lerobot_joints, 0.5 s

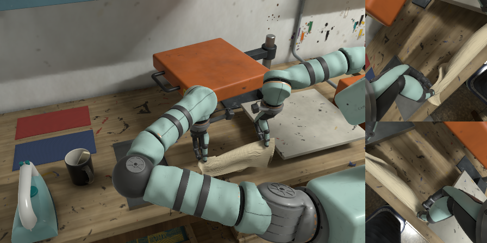R joints 126 31 -91 96 -96 90 -120, 408 69 129, -53 0 -85, 85 0 -53, 1, tips 14 29 105, 18 42 106, 3 42 106. L joints 86 89 -59 122 135 -109 90, 408 272 127, -53 0 -85, -85 0 53, 1, tips 13 -31 104, 18 -44 105, 3 -44 105. Torso joints 184. Camera -271 556 832, 75 -24 -61, -32 -95 -1
{"right_j1.pos": 125.9, "right_j2.pos": 31.3, "right_j3.pos": -90.7, "right_j4.pos": 95.5, "right_j5.pos": -96.0, "right_j6.pos": 90.2, "right_j7.pos": -119.9, "right_grip.pos": 1, "right_thumb_x.pos": 13.6, "right_thumb_y.pos": 28.7, "right_thumb_z.pos": 104.8, "right_index_x.pos": 17.9, "right_index_y.pos": 42.2, "right_index_z.pos": 105.5, "right_middle_x.pos": 3.5, "right_middle_y.pos": 42.5, "right_middle_z.pos": 105.6, "left_j1.pos": 86.0, "left_j2.pos": 89.0, "left_j3.pos": -59.3, "left_j4.pos": 121.9, "left_j5.pos": 135.4, "left_j6.pos": -109.1, "left_j7.pos": 89.6, "left_grip.pos": 1, "left_thumb_x.pos": 13.3, "left_thumb_y.pos": -30.5, "left_thumb_z.pos": 103.8, "left_index_x.pos": 18.0, "left_index_y.pos": -44.3, "left_index_z.pos": 104.9, "left_middle_x.pos": 3.2, "left_middle_y.pos": -43.8, "left_middle_z.pos": 104.5, "t1.pos": 184.5}

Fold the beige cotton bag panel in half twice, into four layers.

{"right_j1.pos": 125.8, "right_j2.pos": 31.4, "right_j3.pos": -90.8, "right_j4.pos": 95.7, "right_j5.pos": -96.1, "right_j6.pos": 90.1, "right_j7.pos": -119.9, "right_grip.pos": 0, "right_thumb_x.pos": 13.2, "right_thumb_y.pos": 31.2, "right_thumb_z.pos": 104.1, "right_index_x.pos": 17.7, "right_index_y.pos": 40.3, "right_index_z.pos": 104.9, "right_middle_x.pos": 3.5, "right_middle_y.pos": 41.6, "right_middle_z.pos": 105.2, "left_j1.pos": 86.0, "left_j2.pos": 88.9, "left_j3.pos": -59.4, "left_j4.pos": 121.8, "left_j5.pos": 135.5, "left_j6.pos": -109.2, "left_j7.pos": 89.6, "left_grip.pos": 0, "left_thumb_x.pos": 13.1, "left_thumb_y.pos": -34.0, "left_thumb_z.pos": 102.7, "left_index_x.pos": 17.7, "left_index_y.pos": -41.5, "left_index_z.pos": 103.8, "left_middle_x.pos": 3.3, "left_middle_y.pos": -43.5, "left_middle_z.pos": 104.4, "t1.pos": 184.5}
